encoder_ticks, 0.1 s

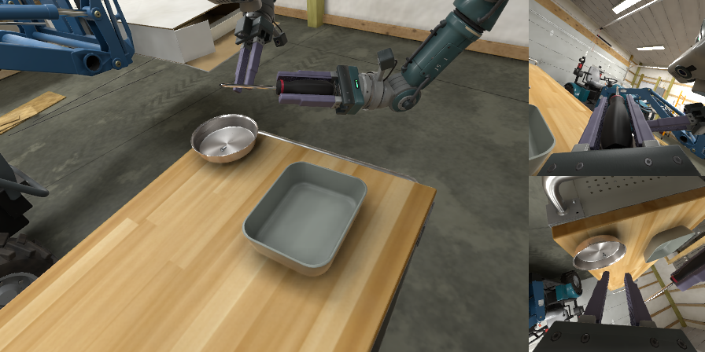R joints -23 26 -69 137 -41 -57 64, 167 39 1074, 64 50 -58, -31 86 41, 27. L joints -56 35 -20 97 17 72 -161, 150 177 1116, 89 -38 26, -46 -76 46, 34. Torso joints 767. Camera 419 609 1395, -30 -66 -69, -84 53 -14
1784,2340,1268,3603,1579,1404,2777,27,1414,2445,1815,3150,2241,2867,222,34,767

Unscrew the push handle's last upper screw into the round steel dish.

1791,2366,1354,3648,1831,1411,2926,27,1325,2378,1831,3079,2281,2987,201,0,767
